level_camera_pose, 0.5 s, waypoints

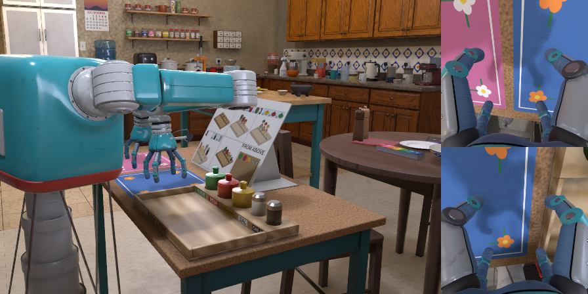R -164 352 1201, 8 99 -11, -29 -8 -95, 105, tips 0 -59 123, 59 0 123, 0 59 123, -59 0 123. L -268 352 1397, -6 99 15, 95 10 -28, 105, tips 0 59 123, 59 0 123, 0 -59 123, -59 0 123. Base. Camera 1183, 0 21 98, 100 -1 0
R459588550508599489471492405105t500500500i500500500m500500500r500500500 L433588599494599515595510472105t500500500i500500500m500500500r500500500 B500500500

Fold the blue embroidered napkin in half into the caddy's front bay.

R459596550509599490471493405105 L433595599495599515595509472106
